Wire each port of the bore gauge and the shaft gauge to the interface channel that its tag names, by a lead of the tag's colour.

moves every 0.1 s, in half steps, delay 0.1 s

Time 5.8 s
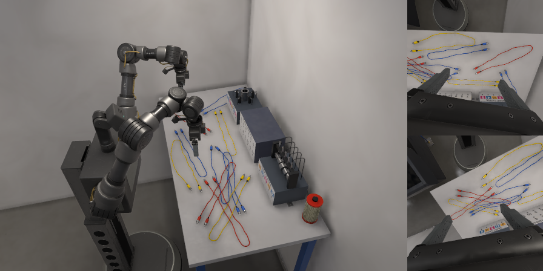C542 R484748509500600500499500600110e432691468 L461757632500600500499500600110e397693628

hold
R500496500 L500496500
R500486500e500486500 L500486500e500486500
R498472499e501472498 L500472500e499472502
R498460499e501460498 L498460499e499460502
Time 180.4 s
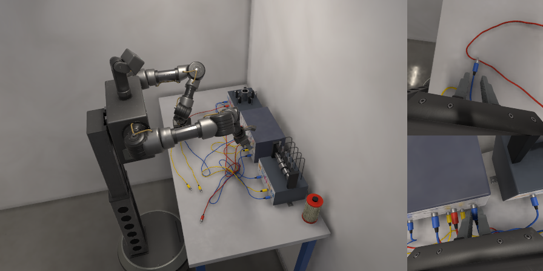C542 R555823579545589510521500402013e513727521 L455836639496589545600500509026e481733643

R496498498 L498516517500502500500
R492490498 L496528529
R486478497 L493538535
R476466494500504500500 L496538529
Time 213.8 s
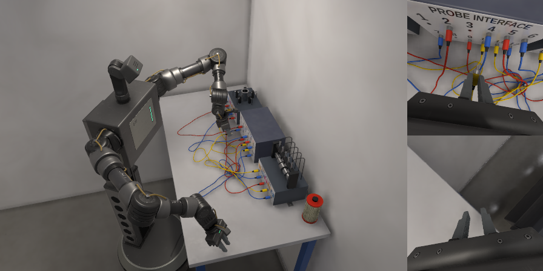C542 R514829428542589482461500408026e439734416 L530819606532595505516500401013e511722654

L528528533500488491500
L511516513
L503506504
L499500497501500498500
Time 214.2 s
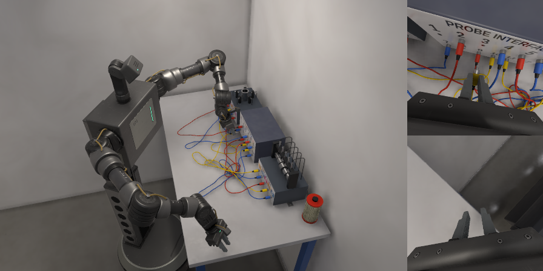C542 R514829428542589482461500408026e439734416 L534823611535593507521500402013e510725657

hold
hold
hold
L518500505
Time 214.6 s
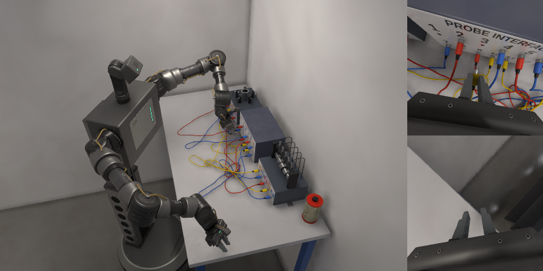C542 R514829428542589482461500408026e439734416 L534823611535593508521500402013e511725657

L538498509501502498500
L549498510
L546500511e493510514
L535500507e496520512
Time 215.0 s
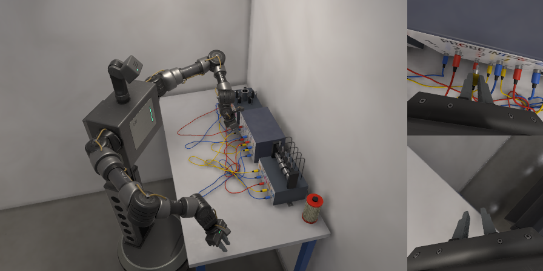C542 R514829428542589482461500408026e439734416 L543823612536593508520500402013e510726658

L524500506
L522498505
L526500507499500497500
L538500509500498496500
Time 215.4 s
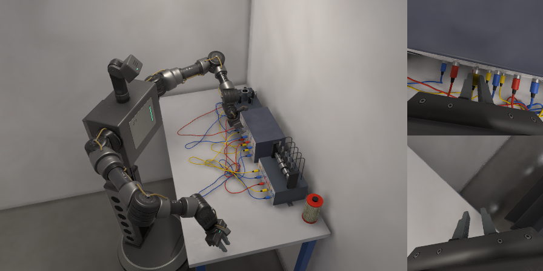C542 R514829428542589482461500408026e439733416 L547823613535593507520500402013e509728660

L546500511501498494500
L546500511502498492500
L538502509
L518500505502498492500
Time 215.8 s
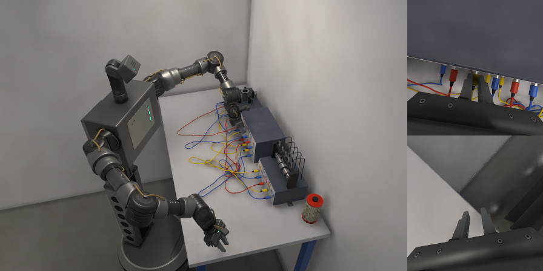C542 R513829428542589482461500408026e439733416 L548823614534594507520500402013e509729660

L499500502500498496500
L496500500
L496500500
hold
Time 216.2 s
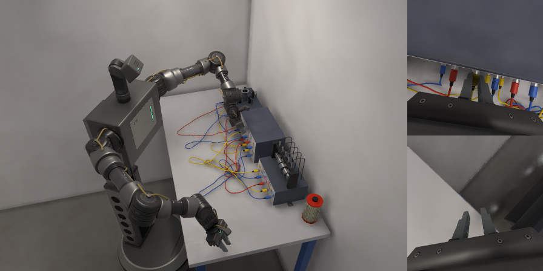C542 R515829428542589482461500408026e439733416 L548823613535593507521500402013e509728660

hold
L496500500500500500513
hold
hold
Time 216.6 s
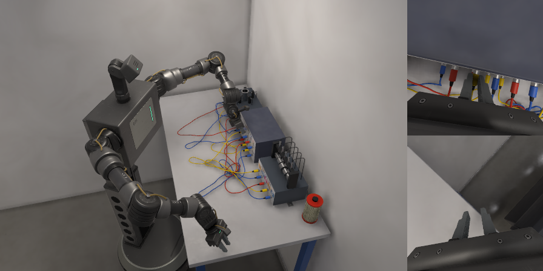C542 R515829428542589482461500408026e439733416 L548823613535593507521500402026e509729660

hold
L500496500
L498490499
L492480498
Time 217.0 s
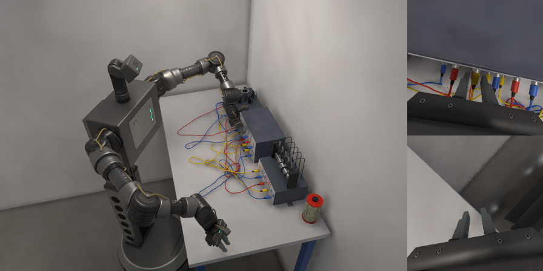C542 R514829428542589482461500408026e439733416 L548823614536593507521500402026e509729660

L479468496
L463456492
L446452487
L430452486e498462490
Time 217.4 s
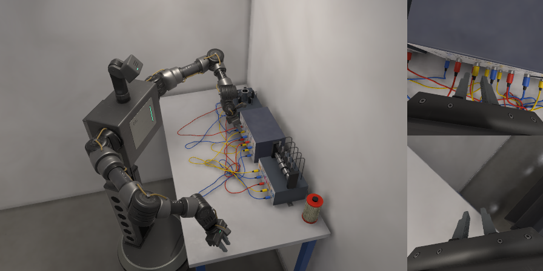C542 R514829428542589482461500408026e439733416 L540814612536593507521500402026e508724661

L421456483e502446479
L421460483e505442469
L438468486e506446467
L457480491e503456472
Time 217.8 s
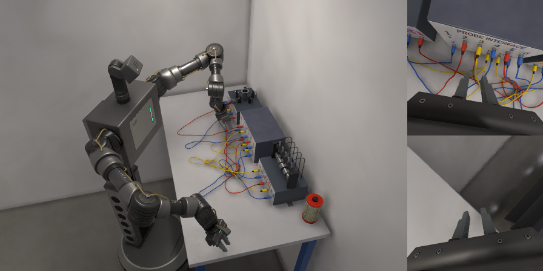C542 R514829428542589482461500408026e439733416 L525806609536593507521499402026e509713656

L479490496e501472480
hold
L499500502
hold
